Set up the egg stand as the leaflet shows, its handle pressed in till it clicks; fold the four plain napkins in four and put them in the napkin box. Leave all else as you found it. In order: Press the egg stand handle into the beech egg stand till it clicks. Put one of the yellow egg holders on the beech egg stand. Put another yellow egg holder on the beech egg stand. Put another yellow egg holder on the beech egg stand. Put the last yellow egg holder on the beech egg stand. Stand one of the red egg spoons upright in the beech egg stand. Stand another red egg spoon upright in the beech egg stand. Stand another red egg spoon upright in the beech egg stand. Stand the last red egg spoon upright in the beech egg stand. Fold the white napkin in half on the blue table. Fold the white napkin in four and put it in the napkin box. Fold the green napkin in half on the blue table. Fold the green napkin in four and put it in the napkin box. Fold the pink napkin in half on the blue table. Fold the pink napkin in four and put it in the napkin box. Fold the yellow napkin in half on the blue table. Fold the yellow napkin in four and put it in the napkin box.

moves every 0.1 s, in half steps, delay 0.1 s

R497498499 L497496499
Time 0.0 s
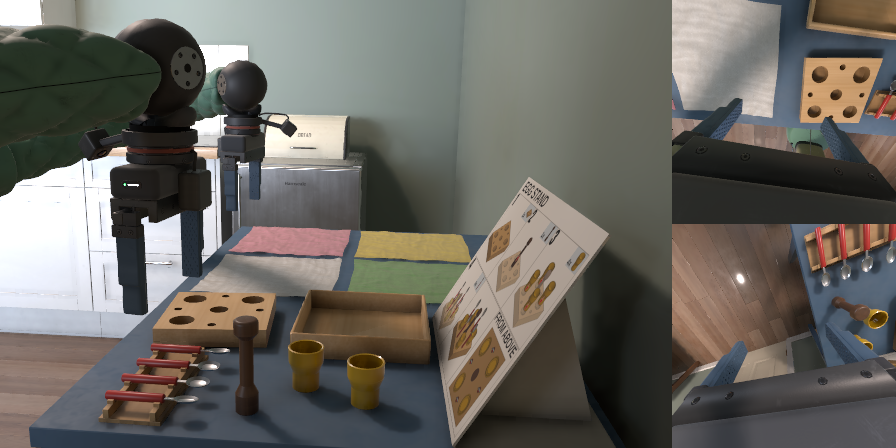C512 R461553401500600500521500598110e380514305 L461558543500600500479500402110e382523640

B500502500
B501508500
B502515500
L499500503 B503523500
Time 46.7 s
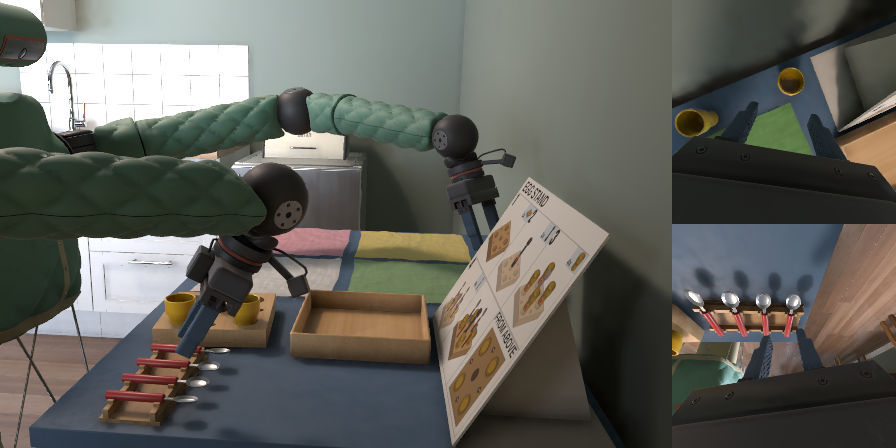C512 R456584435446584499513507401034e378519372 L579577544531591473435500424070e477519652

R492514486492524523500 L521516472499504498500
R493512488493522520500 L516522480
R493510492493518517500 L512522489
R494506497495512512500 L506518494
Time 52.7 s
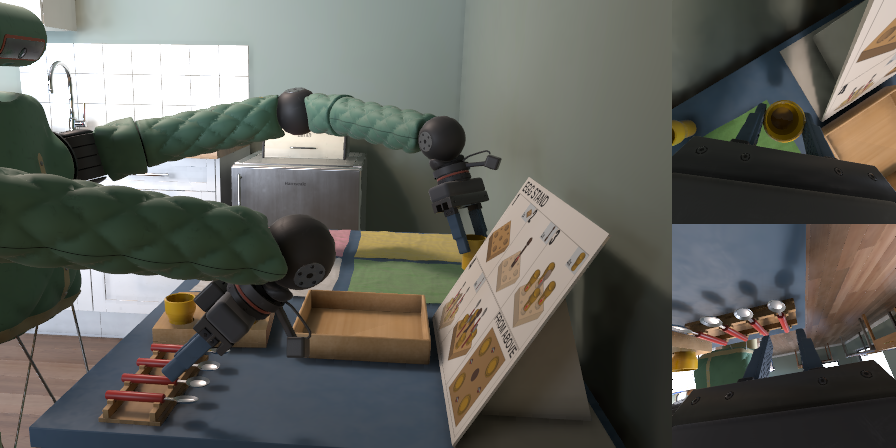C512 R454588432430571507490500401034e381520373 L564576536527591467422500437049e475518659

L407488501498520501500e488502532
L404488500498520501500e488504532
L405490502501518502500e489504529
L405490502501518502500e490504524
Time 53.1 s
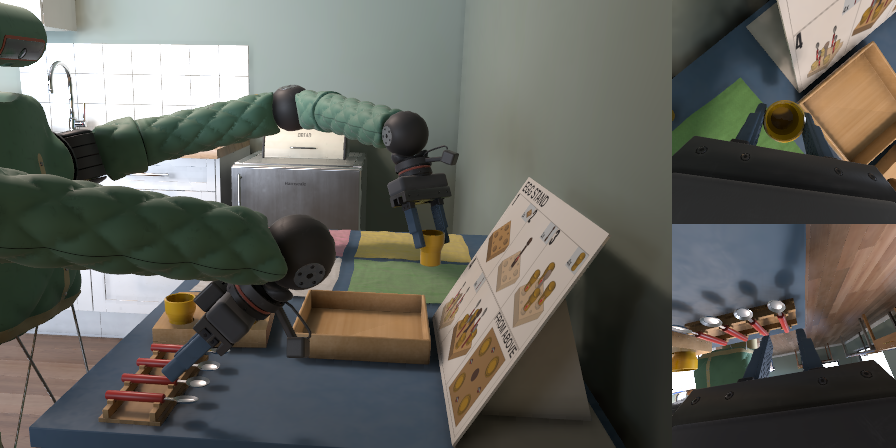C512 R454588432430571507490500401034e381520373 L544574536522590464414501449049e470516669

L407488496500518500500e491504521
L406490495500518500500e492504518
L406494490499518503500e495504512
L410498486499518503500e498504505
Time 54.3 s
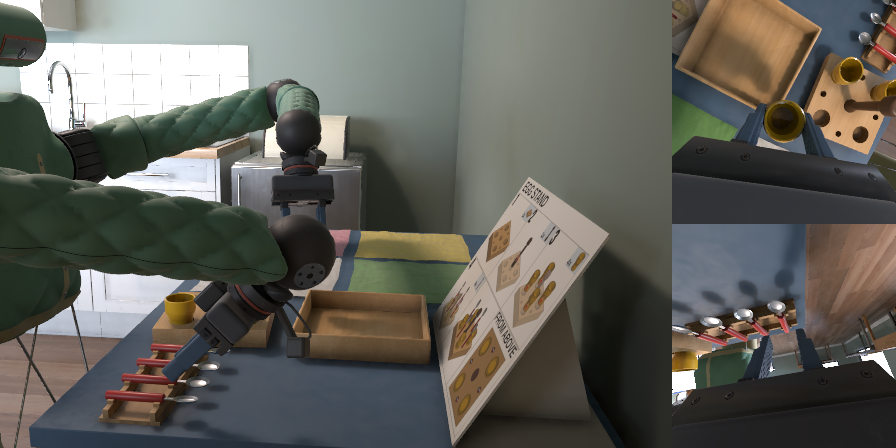C512 R454588432430571507490500401034e382520374 L485574524507591459401500484049e468513672

L419510476500516500500e514504476
L428520480500512500500e514504472
L452536488500508500500e515516478
L474548494e516528484
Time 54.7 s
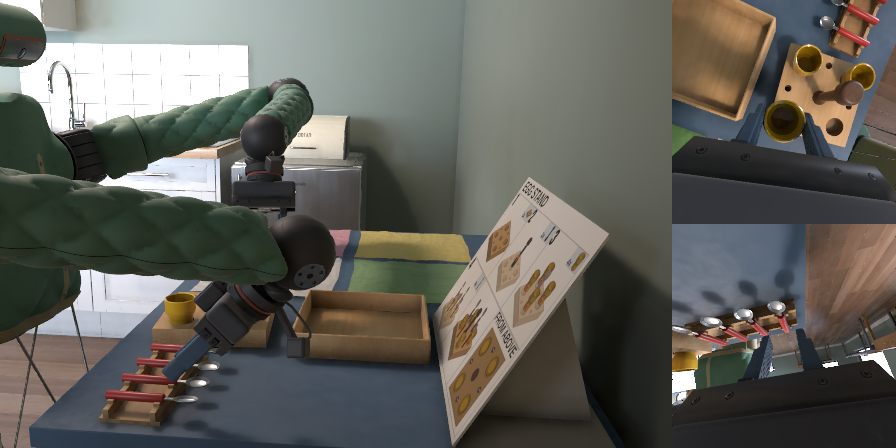C512 R454588432430571507490500401034e382521374 L469578519503591458400501494049e470513667

L490540499e513528491
L496526500e510522492
L498510501e507516496
Le505510497
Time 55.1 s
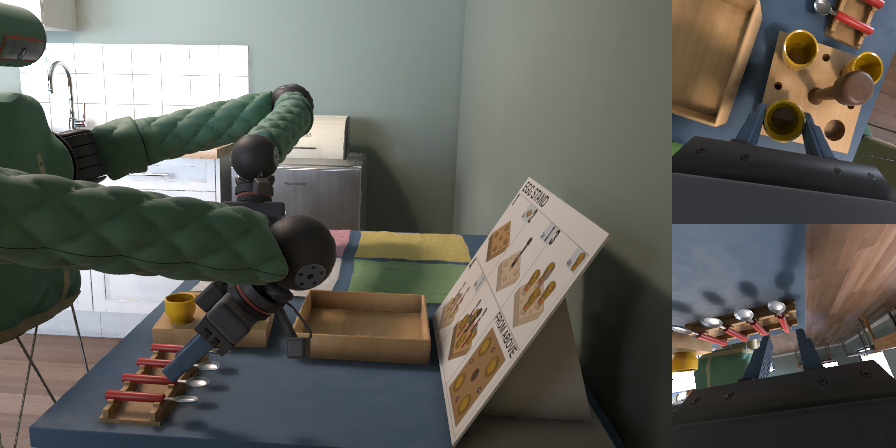C512 R454588432430571507490500401034e382521374 L467586518502591458400500495049e471517666

L497498504
hold
hold
hold
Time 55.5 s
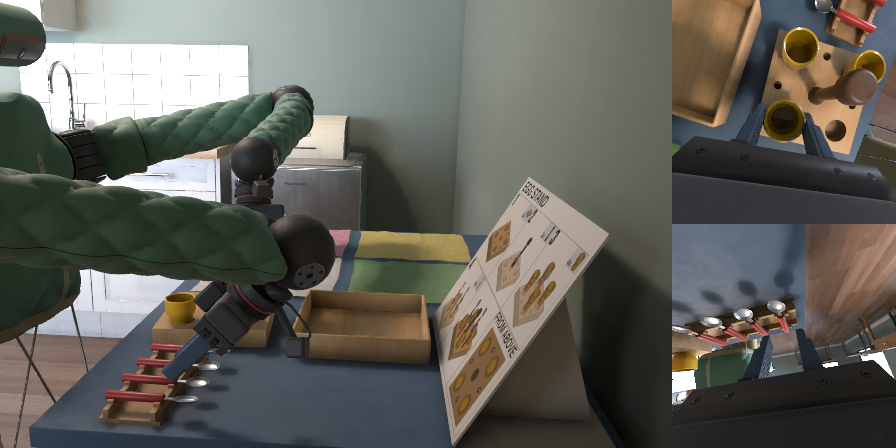C512 R454588432430571507490500401034e382520374 L467587519502591458400500495049e471517666

hold
L497498504
L498500505
L498502505
L498504505
L497506504
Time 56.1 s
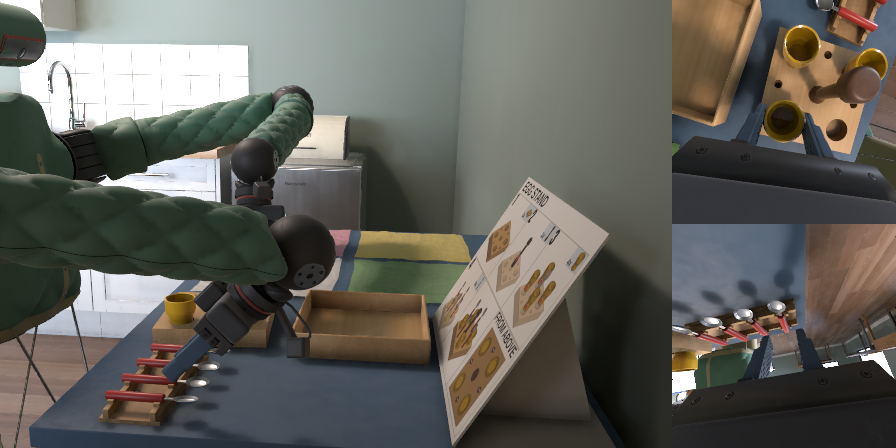C512 R454588432430571507490500401034e382520374 L467588519502591458400500495049e471517667

L499506503
L498506501
L498504501
L499504503
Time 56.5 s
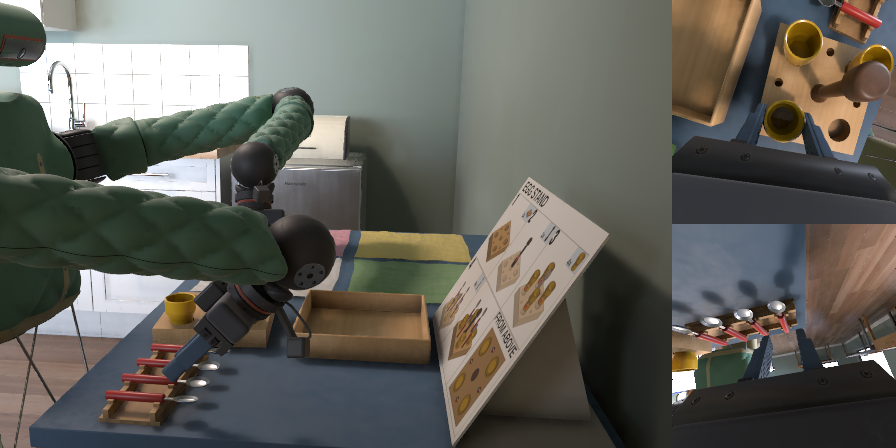C512 R454588432430571507490500401034e382520374 L467590519502591458400500495049e472518666

L499506503
L499506503
L498504501e504506495
L498504501e504504495
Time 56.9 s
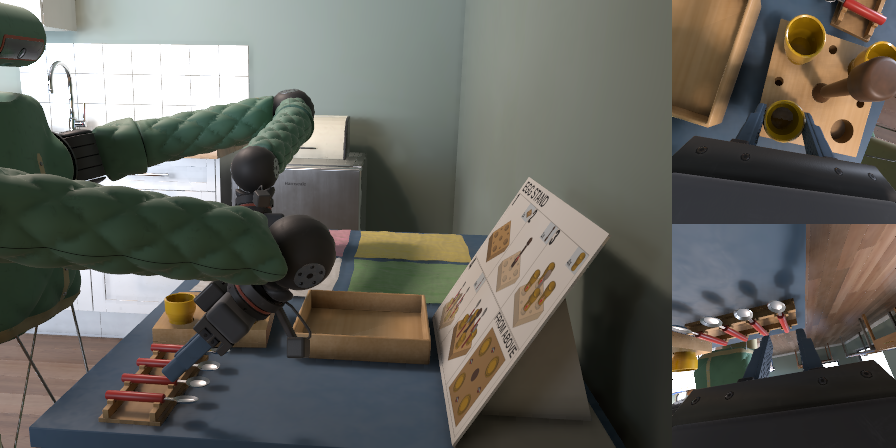C512 R454588432430571507490500401034e382520374 L467591519502591458400500495049e472519666

L498504501e504508495
L499506503e504512495
L499506503e504510495
L499502503
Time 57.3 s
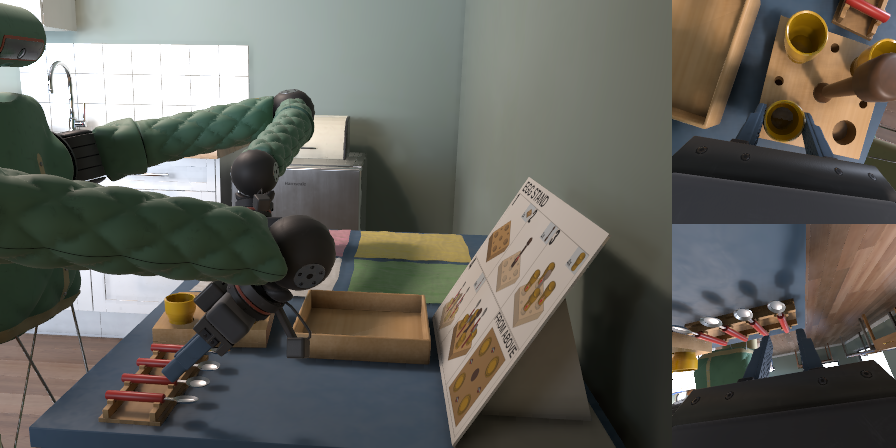C512 R454588432430571507490500401034e382521374 L467593519502591458400500495049e472520666

hold
L499496503
hold
hold
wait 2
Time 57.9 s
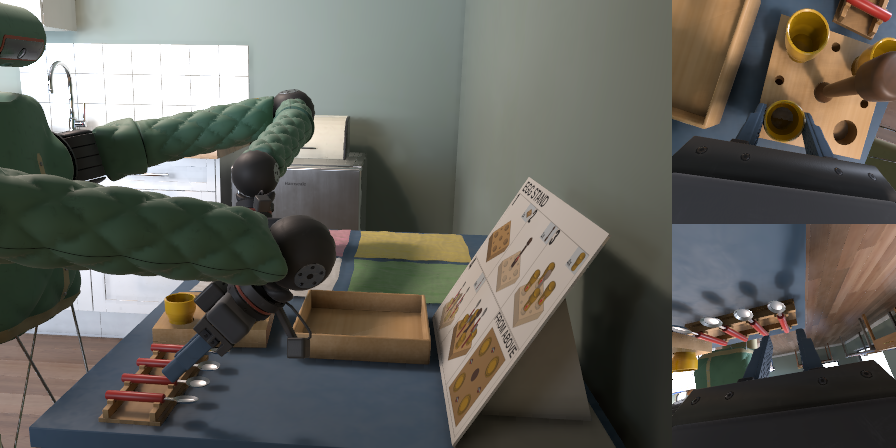C512 R454588432430571507490500401034e382520374 L467593519502591458400500495049e472520666

hold
L498498501500500500515
hold
hold
hold
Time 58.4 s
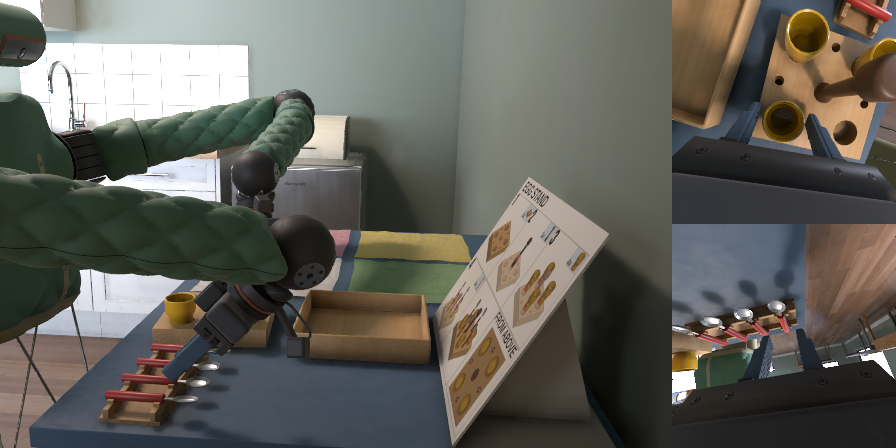C512 R454588432430571507490500401034e382520374 L467593519502591458400500495064e472520666

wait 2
L497488506
L498476513
L497458520
L498444526499500498503
L508438535499498498500
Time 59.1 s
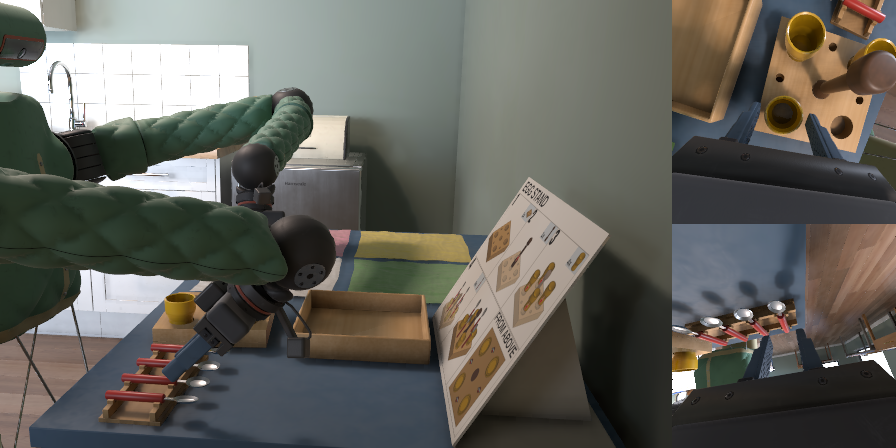C512 R454588432430571507490500401034e382520374 L467587522502591458400500495064e469517671

L518442541500494500500e476486540
L539456542498490501500e476490536
L557474542500486500500
L573488542500484500500
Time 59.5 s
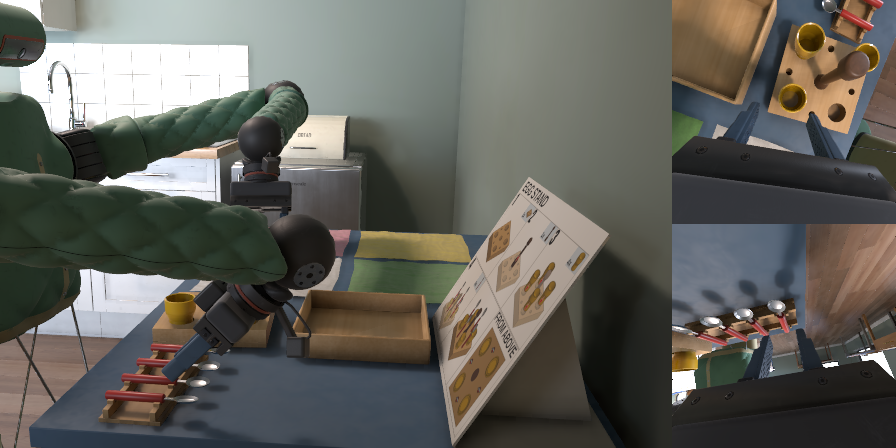C512 R454588432430571507490500401034e382521374 L475576531506591458401501488067e464514680

L580494543500482500500
L583496543500480500500
L583496543500480500500e492510518
L584496545500480500500e493508516
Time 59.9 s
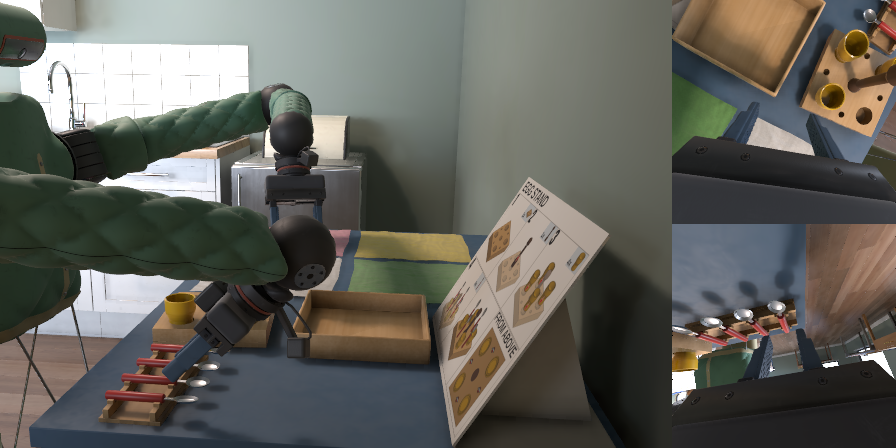C512 R454588432430571507490500401034e382521374 L491576539510591459403500476067e460517686

L581496544499480498500e493508513
L581498544499480498500
L583496543500480500500
L583496543500480500500
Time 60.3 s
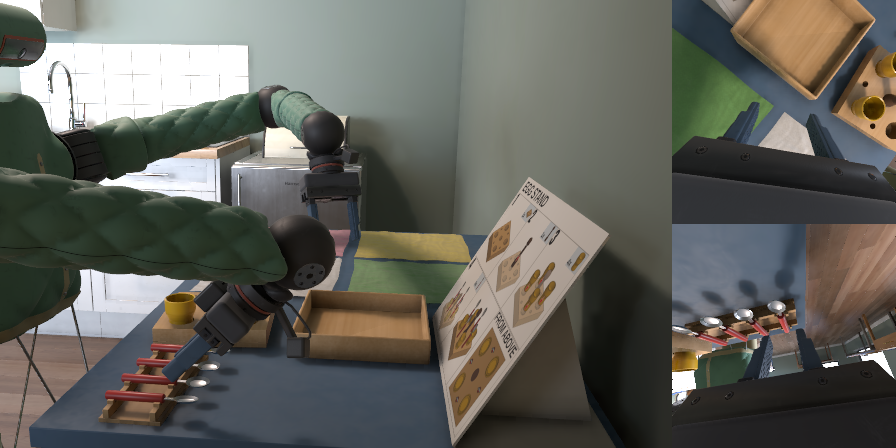C512 R454588432430571507490500401034e382521374 L509576548516591461407500462067e458518690

L580496543499480498500e504508498
L580496543501480497500e504502495
L580494543502480499500e509504488
L580496543500480500500e511508487
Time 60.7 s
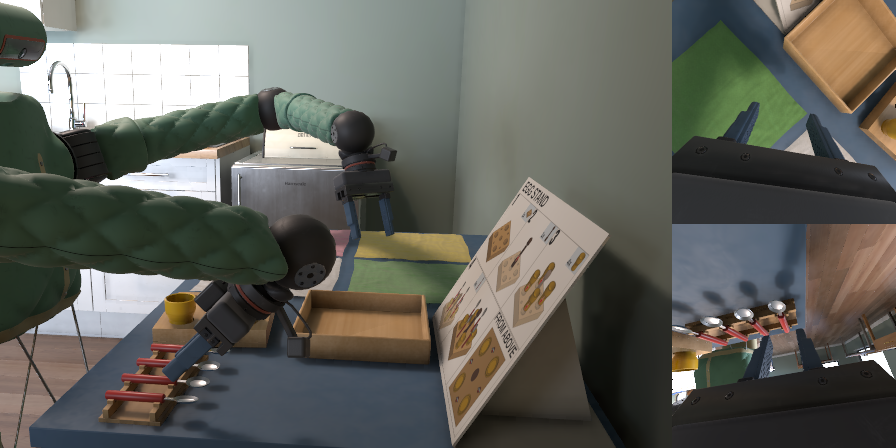C512 R454588432430571507490500401034e381521374 L527575557522591464414500449067e458519690

L581496544499480498500e511508487
L581496544499480498500e514508483
L583496543500480500503e516508480
L580496543500480500500e519506476
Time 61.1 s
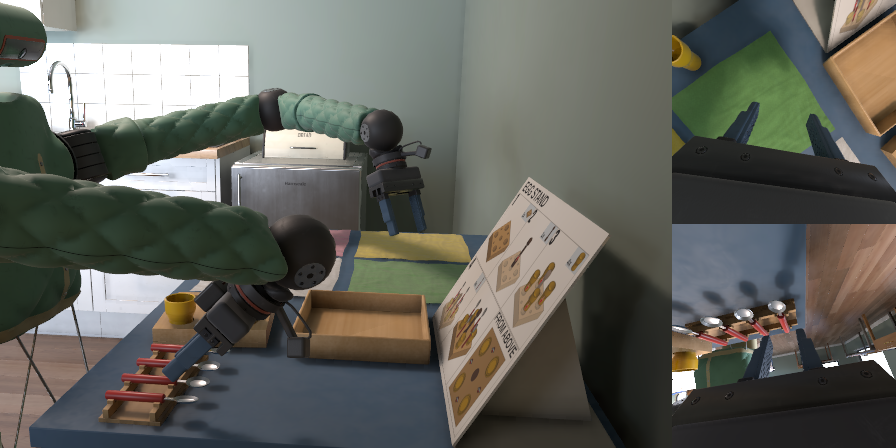C512 R454588432430571507490500401034e381521374 L545575567527590467422500437067e459519689

L581496544499480498500e519506476
L581496544501480497500
L581496544502480499500
L580496543500480500500
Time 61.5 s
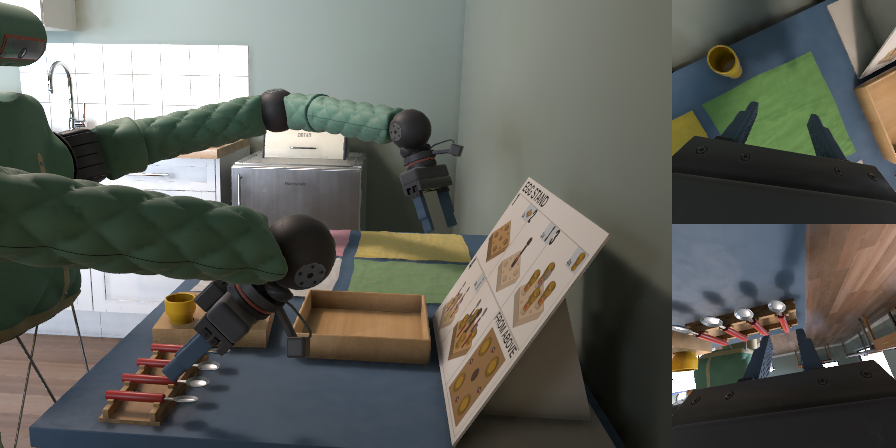C512 R454588432430571507490500401034e381520374 L563575576531591471432500426070e462520686

L580496543499480498500e524508464
L579500541499482498500e527506458
L573506533501484497500
L555524518502488499500
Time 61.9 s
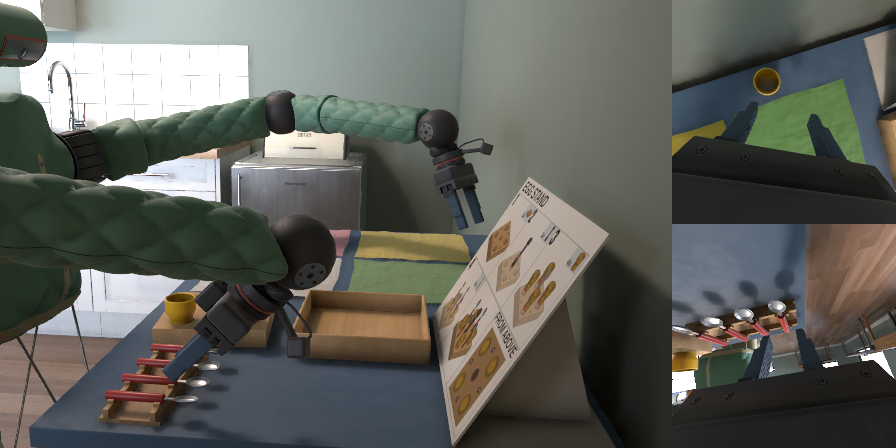C512 R454588432430571507490500401034e381521373 L583576585535590476444500417070e465521680

L536538503
L519536494499498498500
L509522495
L501510497
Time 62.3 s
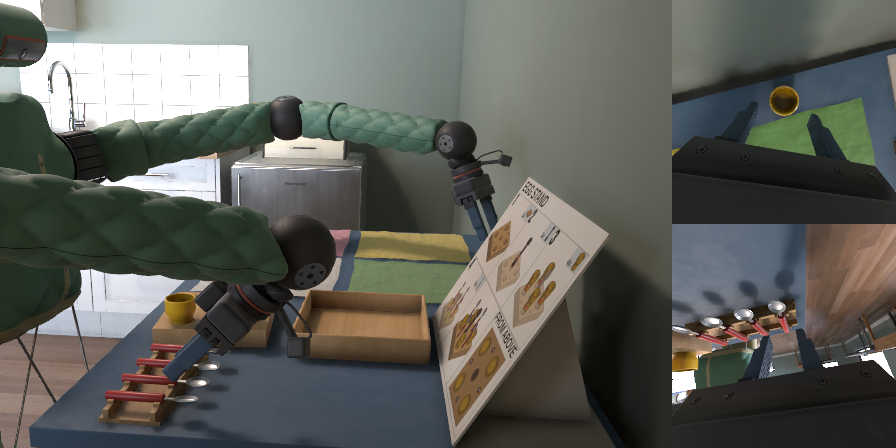C512 R454588432430571507490500401034e381521373 L589583585536590477447500415070e468525676

hold
hold
hold
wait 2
L497496499
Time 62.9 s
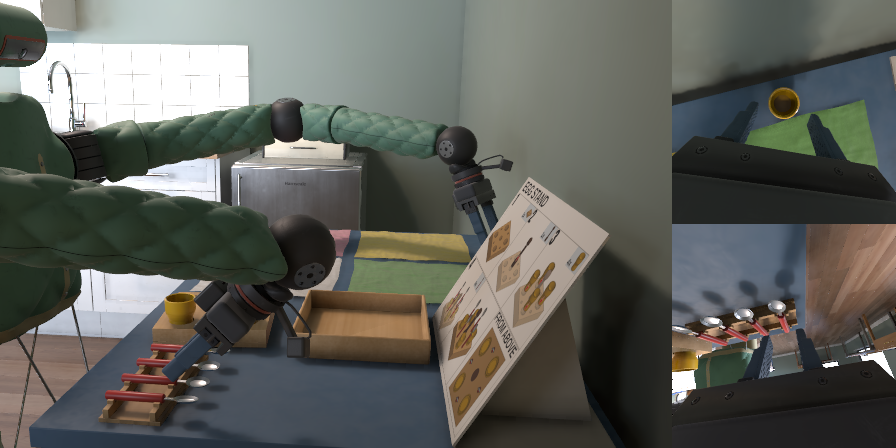C512 R454588432430571507490500401034e381521373 L589584585536590477447500415070e468525676

hold
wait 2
L500500500
L502506499
L505514497
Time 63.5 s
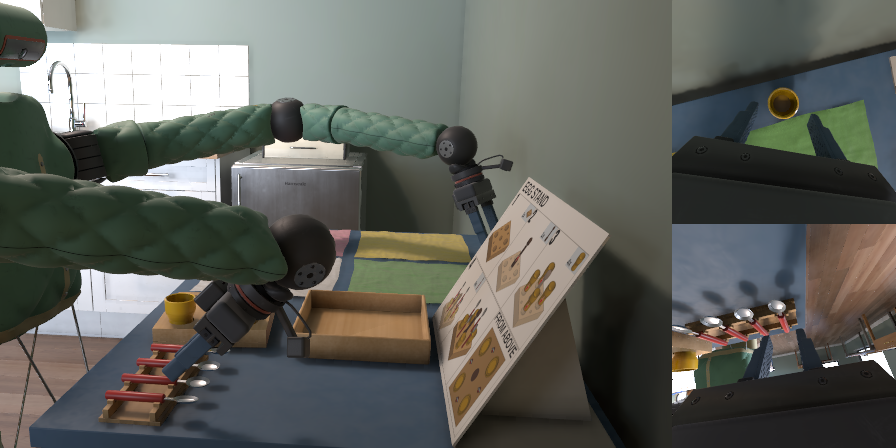C512 R454588432430571507490500401034e381521373 L589584584536590477447500415070e469525676

L507522496501500502497e518514470
L511528494
L512528493
L511528494
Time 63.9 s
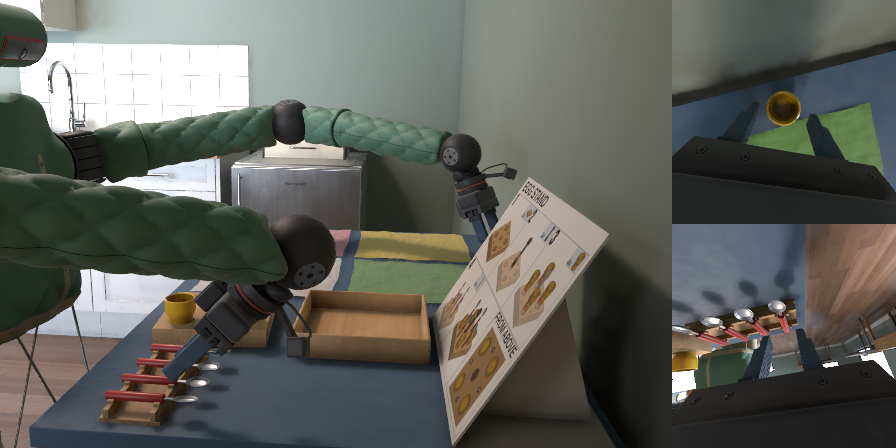C512 R454588432430571507490500401034e381521374 L591590583535591477447500415067e471527672

L509524495
L505516497
L501508497
hold
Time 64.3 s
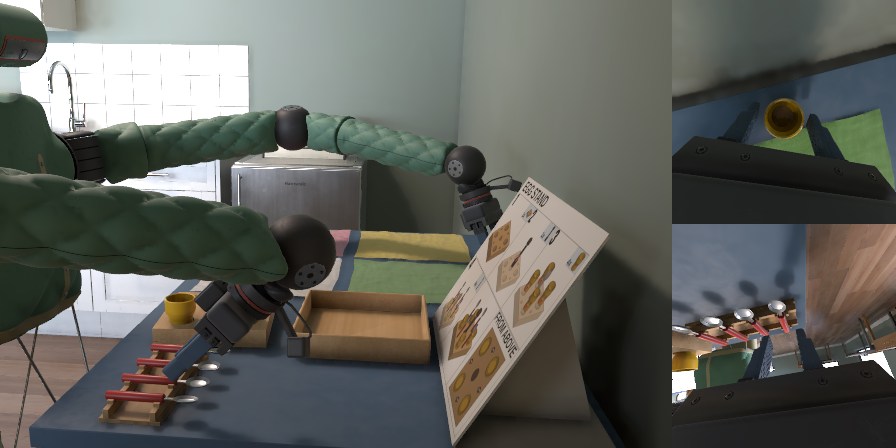C512 R454588432430571507490500401034e381521373 L593595582535591477447500415067e472530671

L498498501
hold
hold
L498496501500500500493
hold
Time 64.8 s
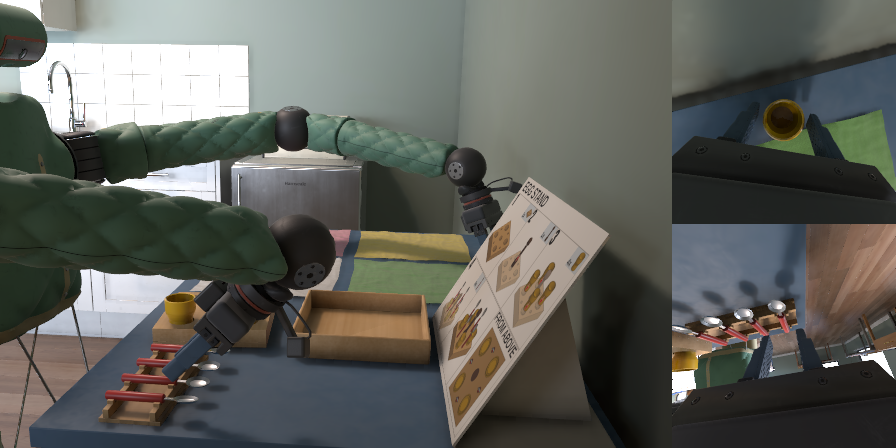C512 R454588432430571507490500401034e381521373 L593595582536591477447500415063e472530670

L498496501500500500493
L496498502500500500493
L496498502500500500493
L499496503500500500493
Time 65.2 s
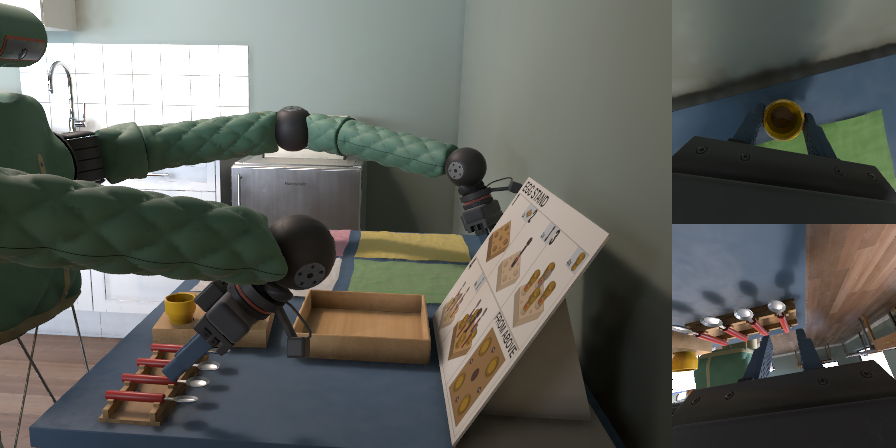C512 R454588432430571507490500401034e381521373 L593595582535591477447500415049e472530670

L498496501500500500493
hold
hold
L498496501500500500493
L498496501500500500504
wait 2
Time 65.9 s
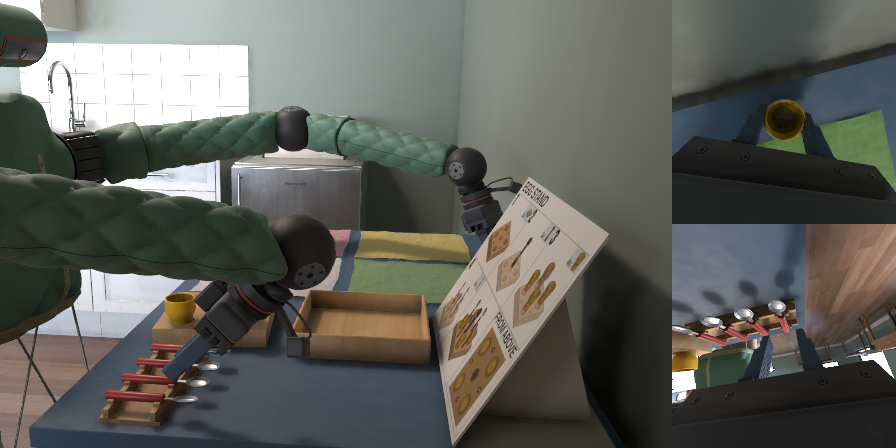C512 R454588432430571507490500401034e381521373 L593595582535591477447500415048e472530670

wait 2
L496486502
L493474504
L489452506e501486493
L486436508e496480497
L475428505e496476500
